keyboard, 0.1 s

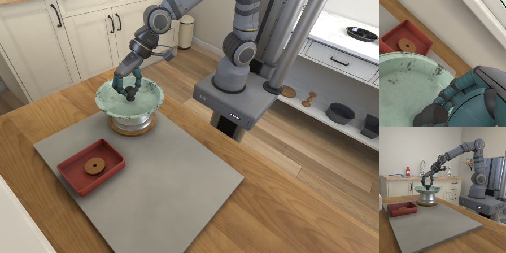R -135 411 510, 0 100 0, -79 0 -62, 25, tips 14 17 105, 17 54 105, 4 55 105. Base. Camera 555, 9 73 68, 99 -12 0

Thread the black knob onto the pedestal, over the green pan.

> e4 x15
